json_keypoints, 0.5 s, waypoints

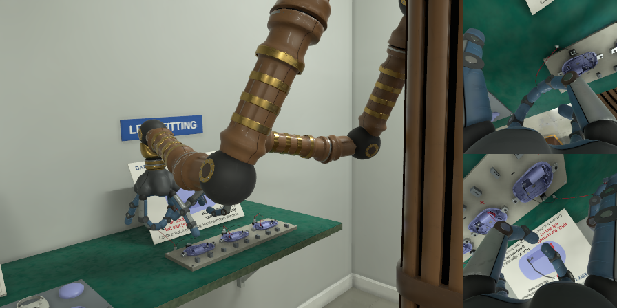R 592 156 980, 56 12 -82, 80 16 58, 14, tips 0 -16 162, 142 0 161, 0 17 163, -146 0 157. L 598 322 952, 0 0 -100, 29 -96 0, 0, tips 0 7 163, 131 0 169, 0 -9 162, -132 0 168. Base. Camera -320 846 1302, 74 -66 -13, -67 -74 -4
{"right": {"points": [524.8, 142.2, 1077.7, 578.9, 153.7, 969.9, 605.8, 159.2, 989.2], "thumb": [0.0, -16.3, 162.5], "index": [142.5, 0.0, 160.7], "middle": [0.3, 16.9, 162.7], "ring": [-146.2, -0.2, 157.2]}, "left": {"points": [598.3, 321.8, 1072.4, 601.1, 312.5, 952.3, 595.3, 331.6, 952.4], "thumb": [0.0, 6.8, 162.8], "index": [130.8, -0.1, 168.8], "middle": [0.2, -9.2, 162.4], "ring": [-132.0, 0.0, 168.0]}, "base": [0.0, 0.0, 0.000]}

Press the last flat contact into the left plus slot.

{"right": {"points": [526.9, 144.6, 1074.9, 581.0, 156.1, 967.1, 607.9, 161.7, 986.4], "thumb": [0.0, -16.0, 162.8], "index": [145.5, 0.0, 157.5], "middle": [0.4, 17.0, 162.9], "ring": [-146.0, -0.2, 157.9]}, "left": {"points": [599.1, 320.9, 1072.3, 601.9, 311.5, 952.3, 596.2, 330.7, 952.3], "thumb": [0.0, 3.8, 159.9], "index": [130.9, -0.1, 168.7], "middle": [0.2, -6.9, 161.1], "ring": [-131.2, 0.0, 168.5]}, "base": [0.1, 0.0, 0.000]}
